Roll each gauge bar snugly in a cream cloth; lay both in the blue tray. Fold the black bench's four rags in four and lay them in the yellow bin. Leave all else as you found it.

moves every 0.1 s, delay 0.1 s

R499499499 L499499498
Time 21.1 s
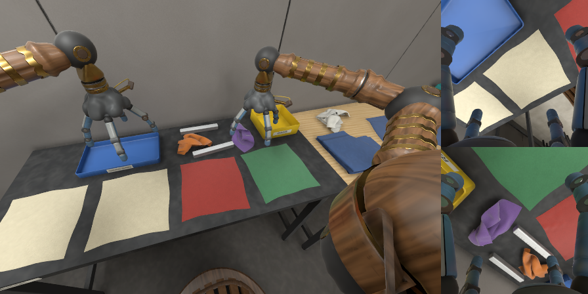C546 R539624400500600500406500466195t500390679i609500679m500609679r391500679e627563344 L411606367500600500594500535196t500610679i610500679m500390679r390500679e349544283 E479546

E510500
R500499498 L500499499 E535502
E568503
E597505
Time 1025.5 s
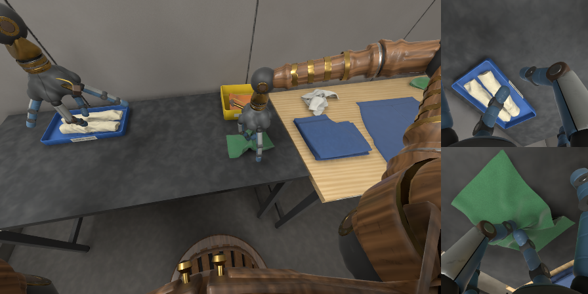C554 R534650372500600499598500517000t500492679i617500676m500511679r383500676e627544338 L379607360500600499533499406030t500525679i646500657m500475679r354500658e333541267 E490554

Rt500511493i505500497r494500497
Ri506500497r494500497
Rt500511493i506500496m500492496r494500497
Ri505500497r495500497
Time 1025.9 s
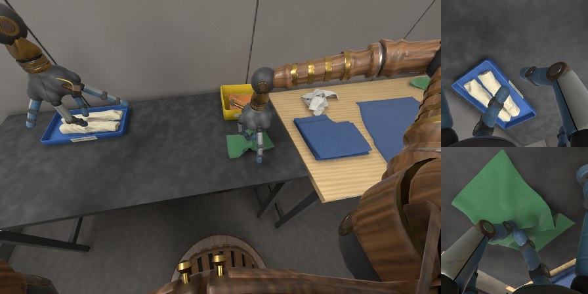C554 R534650372500600499598500517000t500492679i625500672m500511679r375500672e627544338 L379607360500600499533499406030t500525679i646500657m500475679r354500658e333541267 E490554

Rt500511493i505500497m500492496
Ri506500496r497500497
Rr497500497
Rt500511493i504500497m500492496r496500497
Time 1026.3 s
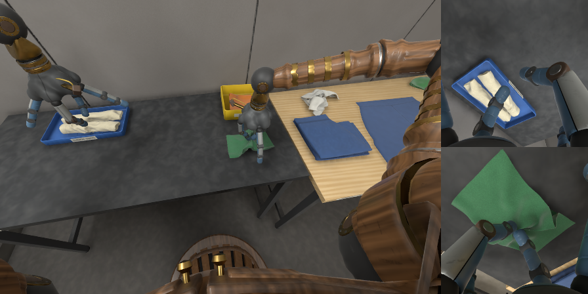C554 R534650372500600499598500517000t500492678i631500668m500512680r372500669e627544338 L379607360500600499533499406030t500525679i646500657m500475679r354500658e333541267 E490554

Ri505500496r493500496
R500499499i505500496r493500495
R500498499t500511492i505500496m500492496
R501496499i505500496r496500497
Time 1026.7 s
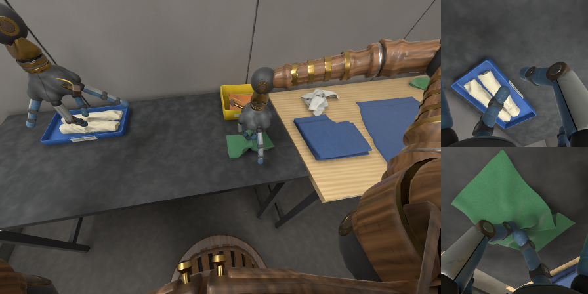C554 R534650372500600499598500517000t500493678i636500664m500512680r365500665e627544338 L379607360500600499533499406030t500525679i646500657m500475679r354500658e333541267 E490554

R501495499t500512492r495500496
R500493499t500512492m500492496e497494501
R500492499r498500498
R501492499t500512492m500492496
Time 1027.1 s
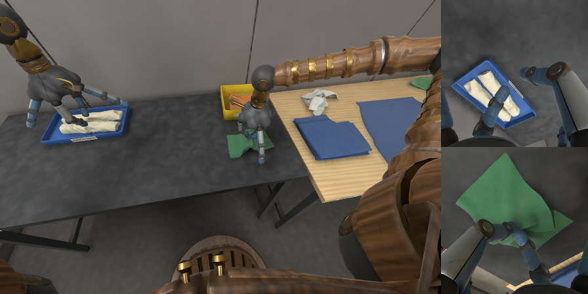C554 R534648372500600500598500517000t500494677i639500661m500512680r360500661e626543338 L379607360500600499533499406030t500525679i646500657m500475679r354500658e333541267 E490554

R501493499
R501492500m500492496
R501492500
R501492499m500492496
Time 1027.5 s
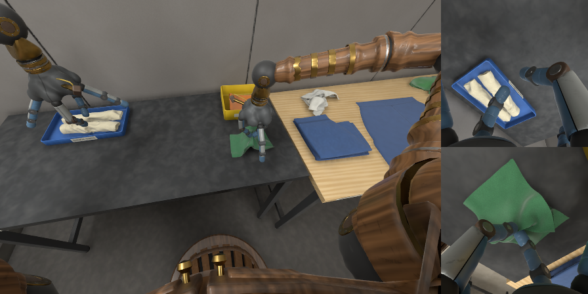C554 R534645372500600500598500517000t500494676i639500661m500513680r360500661e627541337 L379608360500600499533499406030t500525679i646500657m500475679r354500658e333541267 E490554

R500493499
R500494499
R501496499m500492496
R501497499
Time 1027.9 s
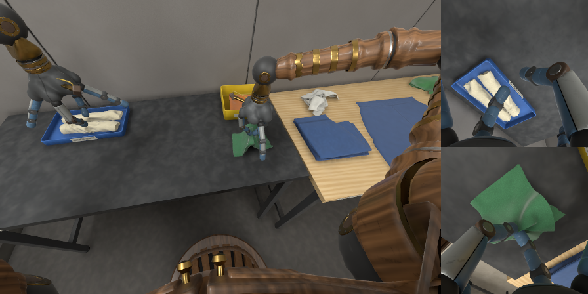C554 R534642372500600500598500517000t500495676i639500661m500513680r360500661e627539336 L379608360500600499533499406030t500525679i646500657m500475679r354500658e333541267 E490554

hold
hold
Rm500492496
hold
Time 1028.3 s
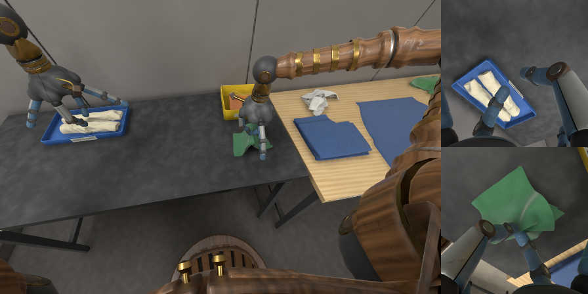C554 R534642372500600499598500517000t500495676i639500661m500514681r360500661e627539336 L379608360500600499533499406030t500525679i646500657m500475679r354500658e333541267 E490554

hold
Rt500510493
Rm500492496
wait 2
Rm500492496
hold
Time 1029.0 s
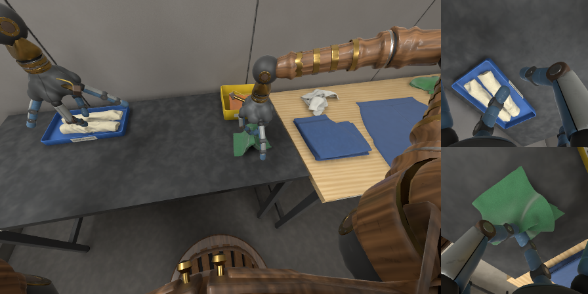C554 R534642372500600499598500517000t500497675i639500661m499515681r360500661e627539336 L379608360500600499533499406030t500525679i646500657m500475679r354500658e333541267 E490554

Rm501492496
hold
Rt500508494m501492496
hold
R501499499
R501496499m500492496
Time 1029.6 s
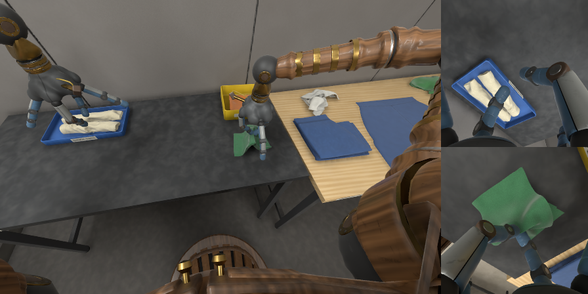C554 R534642372500600499598500517000t500499673i639500661m500516681r360500661e627539336 L379608360500600499533499406030t500525679i646500657m500475679r354500658e333541267 E490554

R501493499
R501490499
R500487500500499500500
R500486500e497491499
